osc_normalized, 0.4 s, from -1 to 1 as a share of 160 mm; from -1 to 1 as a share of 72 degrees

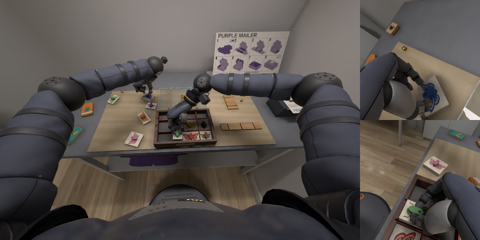R 385 -11 72, -44 0 -90, -2 100 1, 1, tips 16 36 124, 16 60 125, 7 44 66, -10 41 59, -21 41 53. L 663 151 56, 0 0 -100, -51 -86 0, 14, tips 15 -26 125, 15 -68 125, 7 -43 74, -10 -40 66, -21 -39 60. Base. Camera 123 -5 524, 58 -4 -81, -6 -100 0

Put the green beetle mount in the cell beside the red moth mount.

[-0.014, 0.003, -0.058, 0.000, 0.000, 0.000, 1.00, 0.000, 0.000, 0.000, 0.000, 0.000, 0.000, 0.000, 0.000, 0.000, 0.000, 0.000, 0.000, -0.002, 0.000, 0.007, 0.000, 0.000, 0.000, 0.000, 0.000, 0.000, 0.71, 0.000, 0.000, 0.000, 0.000, 0.000, 0.000, 0.000, 0.000, 0.000, 0.000, 0.000, 0.000, 0.000, 0.000, 0.000, 0.000, 0.000, 0.000]
